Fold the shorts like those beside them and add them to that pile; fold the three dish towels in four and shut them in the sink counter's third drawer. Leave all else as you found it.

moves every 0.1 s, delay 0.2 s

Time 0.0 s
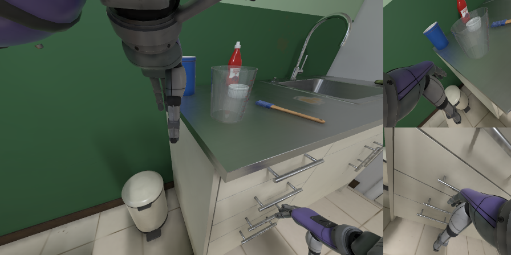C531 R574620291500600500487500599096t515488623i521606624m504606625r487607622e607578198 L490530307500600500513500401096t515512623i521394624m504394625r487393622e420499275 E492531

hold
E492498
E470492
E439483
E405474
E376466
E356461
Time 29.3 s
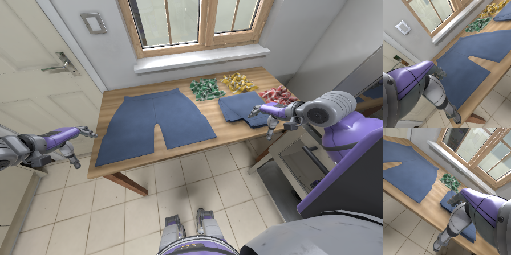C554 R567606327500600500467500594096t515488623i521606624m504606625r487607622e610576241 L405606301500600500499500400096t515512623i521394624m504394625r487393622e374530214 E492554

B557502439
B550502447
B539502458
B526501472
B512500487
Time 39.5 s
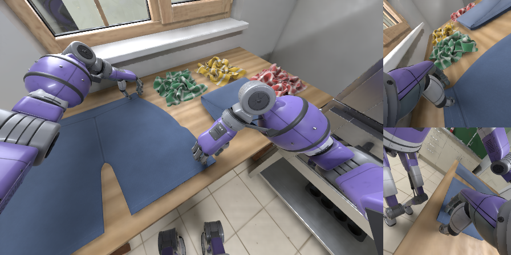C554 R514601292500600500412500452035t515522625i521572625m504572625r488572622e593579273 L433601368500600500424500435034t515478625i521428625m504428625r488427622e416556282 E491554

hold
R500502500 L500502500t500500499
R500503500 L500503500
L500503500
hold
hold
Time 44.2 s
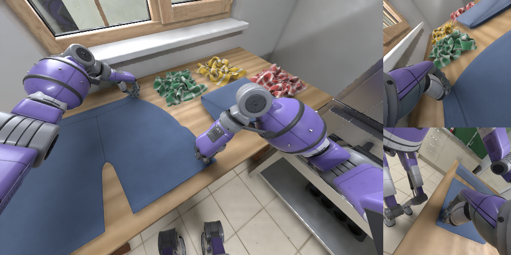C554 R513602291500600500412500452000t514544625i521553626m504552626r488548622e592580273 L431602368500600500424500435000t514454623i521445626m504447625r487451622e415557282 E491554

Rt502512496i499492497m500496498 Lt501498501i500507499m500506500
Rt503524490i499486494m501493496 Lm500503499
Rt504532485i498482492m501492495 Lt502486495i498513496m500506497
R500502500 Lt503474489i497518492m501509495
R500499499t504527486 L499500499t504468484i497521490m501511494
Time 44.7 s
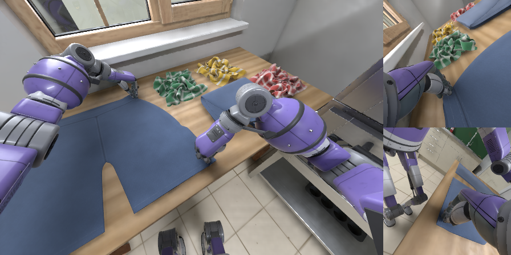C554 R513602292500600501412500452000t514547624i523551626m504549625r488547622e592580273 L431602368500600500424500435000t515455625i522448626m504450626r487453622e415557282 E491554

R499495499 L498496499
R498492499 L497492499i494515493
R498490499 L497489499t505477488i496516492
R498489499 L498489499i496517492
R498489499 L498489499t505477488i496518491m503510495
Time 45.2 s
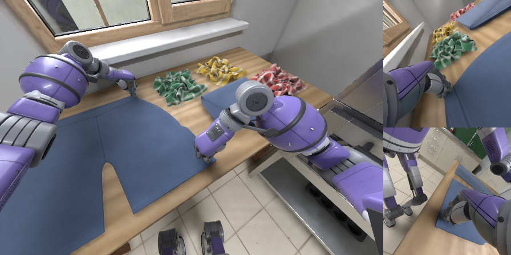C554 R512599291500600500412500452000t514549623i523552626m504549625r488547622e591579274 L430599367500600500424500435000t513446622i522451625m502452625r487453622e414556281 E491554

R498490499 L499490499
Rt501500499i498496498m500500499r500504500
Rt501499499 L500498500t502510502i499497501m502497500r500496500
Ri499496499m499500500 Lt501511502i500497501
R500500500t501503498 Lt500510501r500497500
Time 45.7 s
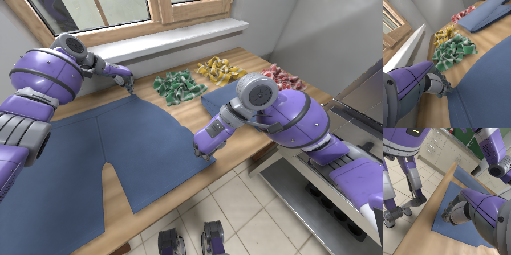C554 R511595291500600500412500452000t514545624i522552626m504550625r488550622e590578276 L430595367500600500424500435000t513447622i522451625m502452626r487452622e413555281 E491554

Rt500501499i500497499m499500500 Lt499508501
Rt500500499i500498499m500501500 Lt499506500i501499500
Lt499505500m500499500
Lt498504500
Rt501504499 Lt498505501i501498501m499499501
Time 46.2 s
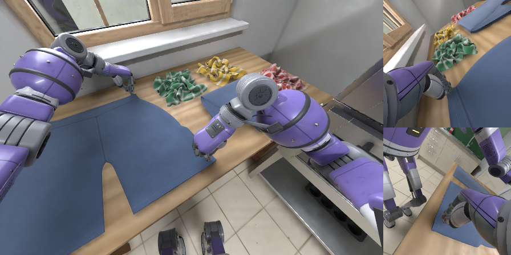C554 R511595291500600500412500452000t513542623i522549625m503550625r488551622e590578276 L430595367500600500424500435000t514450620i523452625m504451625r487449622e413555281 E491554

Rt501504499i501504501 Lt497505500i502497501
R499500500t501500499i501505501m500502500r500502500 L499501499500501500500t497508501i503495502m499496502r500498500
R498501499500500501500t501498500 L497501498501502499500t497511501i503492502m499494501r500496500
R497501499499500501500t501490501i501507500m500508501r500507499 L496501497501502499500t496519502i502485504m498487502r500493499
R497501499499500501500t501495500i500505500m500503500r500503500 L496501497501502499500t496512502i499494502m499493501r500496500
R497501499499500501500t501492500i500512501m500507500r500508500 L496501497501503499500t499510501i499490501m500492500r500492500
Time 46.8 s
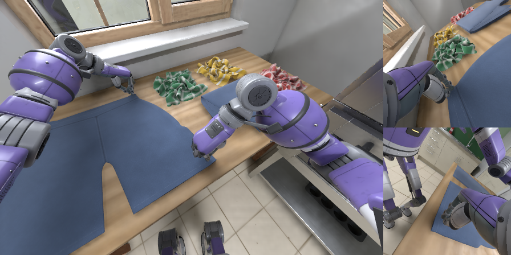C554 R511595290499600500412499452000t513539623i522552626m503554625r488554622e590578276 L429595366501600501423501436000t512460620i526446627m502445626r487445621e412555280 E491554

R497502499t500498500i499506500m500502499r500503500 L496501497t501503501i499496499m501497499r500495501
R497501499499500501500t501493501i499509500m500507500r500508500 L496501497500502499500t502508501i499492499m501492499r500491500
R497501499499500502500t501498500i499503499m500503500r500503500 L496501497500503499500t502502502i499497499m501497500r500497500
R497501499t501493500i500507500m501508500r500508500 L496501497501503499500t502506501i499494499m501493500r500493500
R497501500500500501500t500489500i500510500m501511500r500510500 L497501498501502499500t502509501i498491499m501490500r500490500
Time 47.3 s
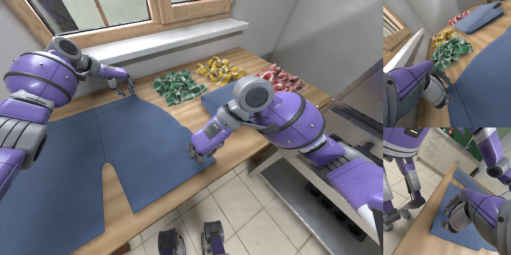C554 R509596290497600498412497452018t514530624i521563626m503562625r488563622e589579276 L427596365503600502420503440022t512472622i524435627m503435625r487435622e411555280 E491554

Rt500485501i500515500m500513500r500515500 L498501499t502514501i498486500m501486500r500489500
Rt500486500i500514499m500515500r500514500 Lt501513501i498487500m500487500r500489500
Ri500509500m500510500r500510500 Lm500492500r500491500
R500500499t500495500
Lt501501500i499499499
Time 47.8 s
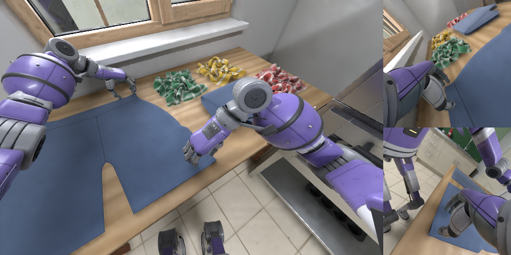C554 R508596290496600498412496452052t515514624i521581625m504580625r488581622e589580276 L426596364504600502419505442053t514487624i522419626m504419625r487420622e411555279 E491554

R500501500 L500501500
R500505500 L500505500
R500509500 L500509499
R500510500 L500511500
R500510500 L500509500
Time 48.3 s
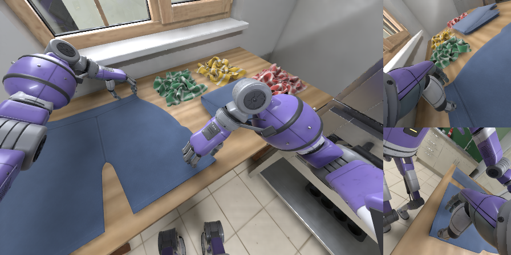C554 R508598289496600498412496452056t515511624i521582626m504582625r488583622e589580275 L426598364504600502419504442055t515488624i521418625m504418625r487418622e411556279 E491554

L500506500
R500502500
hold
hold
R500502500 L500502500
R500504500 L500503500
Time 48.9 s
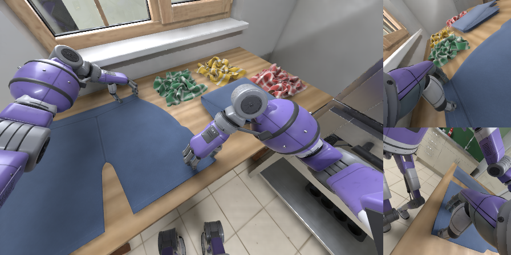C554 R508601289496600498412496452056t515511624i521582626m504582625r488583622e589581273 L426601364504600502419505442055t515488624i521418625m504418625r487418622e412557279 E491554

R500504500 L500504500
R500504500 L500504500
L500504500
Lt500500501
Rt501501500
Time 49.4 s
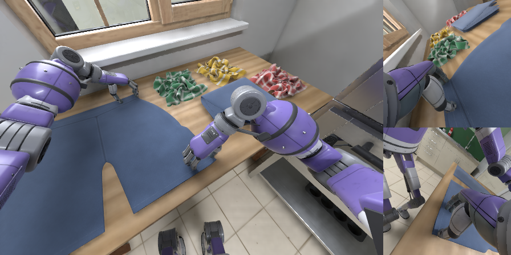C554 R508602290497600499412497452056t514511624i521582626m504582625r488583622e589581273 L426601364504600503419504442055t515488624i521418625m504418625r487418622e412557280 E491554

hold
Rt501502500r500498500 Lr500502500
Rt501506500i499497500m500499500r500494500 Lt500494500i500503500m500502500r500506500
R499503499t501512499i499494499m500497499 L498504499t501486498i500508499m500504499
R498503499t502521497i499489498m500494499 L497504499t502476496i500513499m501507499
R497503499t502529494i500485498m500491499r500497500 L498504499t503470492i500516497m501510498r500504500
R497502499i500487498m500491499r500496500 L498503499t502479495i500512498m500509499r500505500
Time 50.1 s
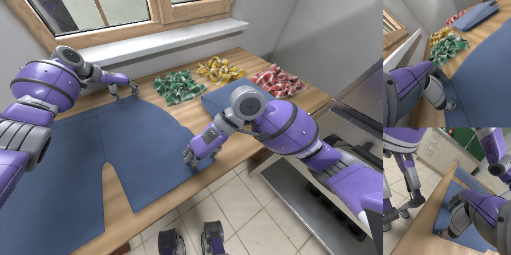C554 R508602289497600499412497452047t515517624i521578625m504580625r488577622e589582273 L426602364503600502419504441045t515482624i521423625m504421625r487423622e412557279 E491554

R498501499t501509498i500492499m500493499r500493500 L498502499t500492498i500506499r500506500
R499501499t500497502i500497500m500496500r500492500 L498501499t499504502i500500501m500501501r500503500
R499500499t499494503r500493500 L498501499t498513504i500495502m500498501r500499500
R498500499t499492503i500502501m500500501r500498500 Lt498518504i500492502m500497501r500497500
R498501499t499489503i500504501m500501501r500503500 L498502499t498515503i500494501m500499501r500499500
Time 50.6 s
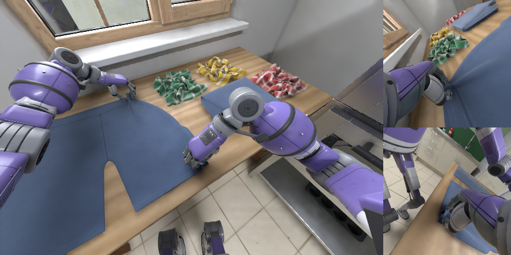C554 R507602289496600498412496452014t516538620i520565624m504569624r488569622e588582273 L425602363504600503419505442015t517462620i521434624m504430624r487429622e411558279 E491554

R498501499t499487502i501506501m500502501r500505500 L498502498t499512503i500496501
R498501499t499489502i501504501m500500501r500502500 L497503498t499506502i500501501m500502501r500503500
R498502499t499490502m500500501 Lt500499501i500501500m500501500r500505500
R498502499t500495502i500499501m500498501r500498500 L497504498t501491499i500506499m500503499r500506500
Rt500501501i500499500m500499500r500495500 L497504498t501484496i500510497m500506498r500505500
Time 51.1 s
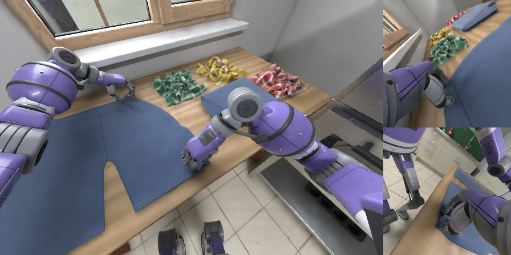C554 R506602288496600498412496452028t515527623i521570625m504570625r488570622e587583274 L424602363504600503419505442031t515474624i521429626m504428626r487430622e411558278 E491554

R499503500t501510499i499494499m500497499r500495500 L498504499t501484495i500510497
R499503500t501515496i499492497m500496498r500495500 L499503500t501491497i500506499m500504499r500502500
Rt501511498i500494499m500497499 Lt500500501i500501500r500502500
Rt500502500i500499500r500497500 Lt499505503i500499501m500500501
Rt500496502i500502501m500500501 Lt499506503i500498501r500502500
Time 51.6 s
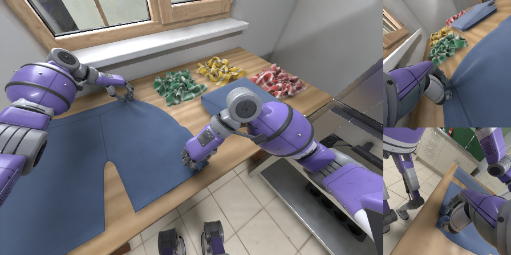C554 R505602288497600498412496452013t516537622i520563624m504566624r488565622e587583274 L423602362504600503419505442008t516459620i521438624m504434624r487435622e410558278 E491554

Rr500498500 Lt499506502r500502500
Rt500495502r500498500 Lm500501501r500503500
Lt500505501
R500502500t500494501r500501500 Lt500505501r500499500
R499502500t499493502i501501501m500499501r500504500 L498503499t500507502i500500501m500502500r500496500
R499502499i501500501 L497503499t499507502
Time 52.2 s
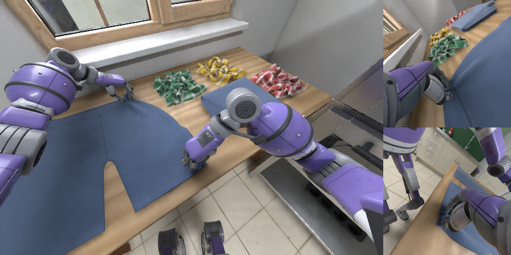C554 R505602288496600498412496452014t516536623i520564624m504565625r488561622e587583274 L423602362504600503419505442014t515465623i521436624m504434625r487439622e410558278 E491554

R499502499t499496502m500499501r500501500 L497503498t500501500r500502500
R499503500t500501500i500499500m500499500r500496500 L497503498t501492498i500504499m500504499r500504500
R498503500t501510497i499494498m500496498r500494500 L497504499t501484495i500509497m500506498r500504500
R498503499t502519493i499489496m500494497 L497503499t503477491i500514495m500508497
R498502499t503522491i499487496m500493498 Lt502480491i499512495m500507497r500502500
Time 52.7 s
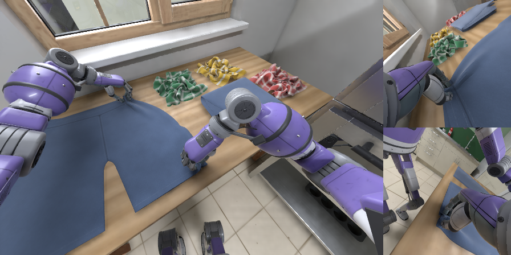C554 R504602287496600498412496452012t515536623i521562625m504563625r488561622e586583274 L422602362504600503419505442006t516460622i521439624m504438625r487439622e409558277 E491554

R498501499t502519491i500489496m500494498 L497502499i499512496
R498501499t502519491i500488496 Lm500507498
R498502499m500494498r500499500 L497503499t502483492i500513496r500501500
R498502499t502519491 L497503499t502482492r500501500
R498502499t502520491i499487496m501493498r500498500 L497503499i499514495m501507498r500502500
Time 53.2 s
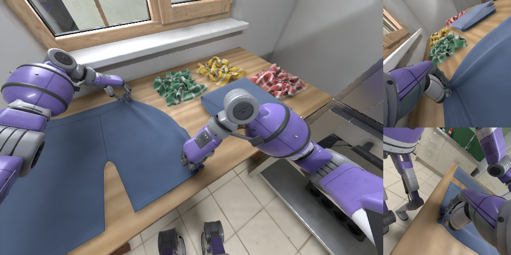C554 R503602287496600498412496452002t516542621i521559624m504560624r488558622e586583274 L421602361504600503419505442002t516456621i521440624m504439624r487441622e409558277 E491554

R498502499 L497503499t502481491m501508497
Ri499487495 Li499515495
Rt502521490i500486494m500493497r500499500 Lr500501500
Ri500486495
Rr500499500 Lm500508497
hold
Rt502522490
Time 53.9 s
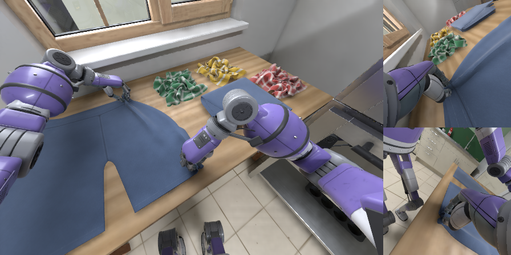C554 R503602287496600498412496452002t516542622i521559625m504559624r488556622e585584274 L421602361504600503419505442002t516456621i521439625m504440624r487444622e409558277 E491554

hold
Lm501508497
R500501500m500492497r500499500 L498502499
R499497499 L498498499
R498493498 L497494499i500516494
R498490499i499485494 L497490499t503480491m500508497
R498488499t502522489m501492497r500499500 L497488499r500501500
R498488499 L498487499
R498488499 L498488499t502479490i498516494m500509497
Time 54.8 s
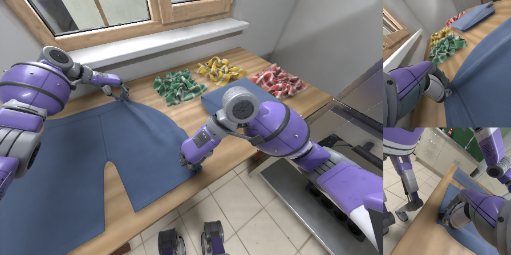C554 R502599286496600498412496452002t516542622i521559625m503558624r488555622e584583276 L420599360504600502419505442002t517457622i522440625m504440625r487444622e407557276 E491554

R498488499 L498488499
R498489498 L498489499
R499493499 L499493499i499517494m501509496r500501500
hold
hold
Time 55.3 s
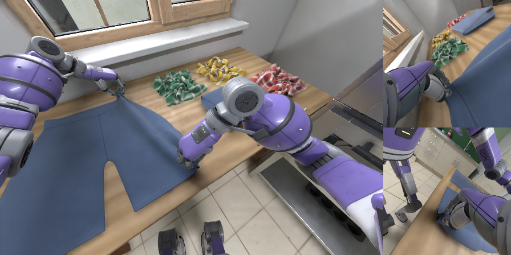C554 R501593285496600498413496452002t516542622i520559625m504558625r488555622e582581279 L419593360504600502419504442001t516456622i521440625m504440625r487445622e406555276 E491554

Lt502478489
R499499500
R498493499500499499500 L500500500499495501500
R496486499501498498500 L501500500499490502500
R495482499501498497500 L501500500498487502500
R495480498501498498500 L501499500498487502500
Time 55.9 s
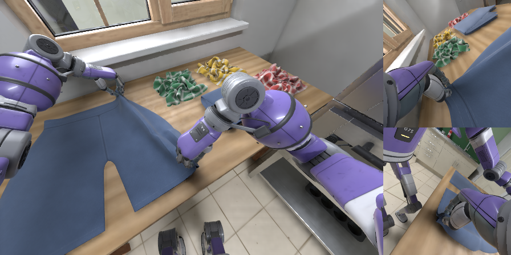C554 R500590285498600499413497451002t516542622i520559625m504558625r488555622e580580282 L419593360502600502423503436001t516457622i521440625m504440625r487446622e405557274 E491554

R493474496 L499494499499487501500
R489469493 L496488497500487501500
R485466492e481478526 L493484496500489500500
R483468490e481474526 L492485495500492500500e489494493
R481469489 L492485495500495500500m500510496
